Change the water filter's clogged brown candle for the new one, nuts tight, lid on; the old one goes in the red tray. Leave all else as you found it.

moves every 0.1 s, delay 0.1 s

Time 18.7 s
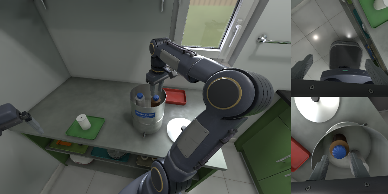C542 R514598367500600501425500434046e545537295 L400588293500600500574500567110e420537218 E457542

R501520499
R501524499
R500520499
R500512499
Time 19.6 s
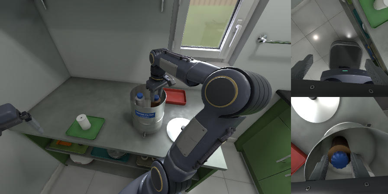C542 R514608367500600500425500434046e545537295 L400588293500600500574500568110e420537218 E457542

hold
hold
R501499499
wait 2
R501499499500477500500
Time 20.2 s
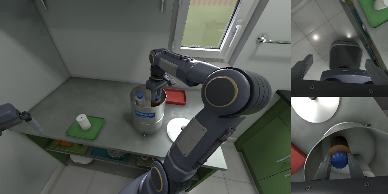C542 R514608367500600500425500434033e545537295 L400588293500600500574500568110e420537218 E457542

R501499499500455499500
R501499499500443499500
R501499499500443500500
R501499499500444500500
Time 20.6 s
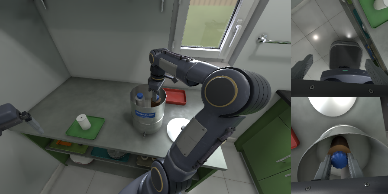C542 R514608367500600500477500403033e545537296 L400588293500600500574500567110e420537218 E457542

R501499499500444500500
R501499499500443500500
R501499499500443500500
R501499499500443500500
